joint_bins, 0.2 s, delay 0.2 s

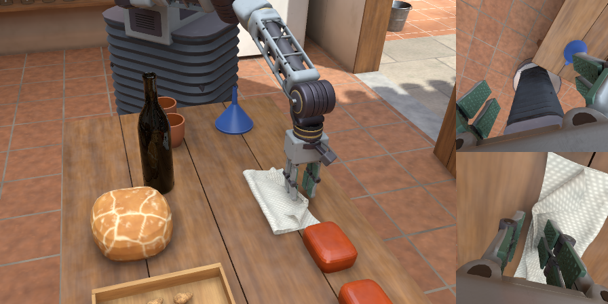R joints 98 0 124 47 -120 -71 6, 711 -511 32, 0 -1 -100, -71 -70 1, 32. L joints 123 8 -94 77 -58 98 -110, 500 -89 378, 0 0 -100, 0 -100 0, 112. Torso joints 252. Camera 962 -1334 703, -39 73 -56, 88 48 1

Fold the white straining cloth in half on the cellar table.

134 126 124 131 129 123 127 73 128 128 128 128 128 128 128 255 128
